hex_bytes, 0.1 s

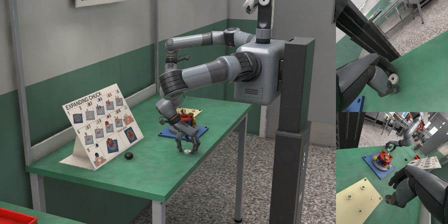R 28 641 2439, 0 100 0, -12 0 -99, 28, tips 17 25 123, 26 69 125, 6 70 124, -13 40 66. L 87 797 1922, 1 100 1, -98 0 22, 40, tips 17 -19 124, 26 -75 125, 6 -75 125, -13 -40 67. Base. Camera 813, 0 31 95, 100 0 0

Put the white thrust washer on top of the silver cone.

800800800800800800B4A800800800800800800800800800800800800800800800800800800A628017B77FF7FA833800800821800800800800800800800
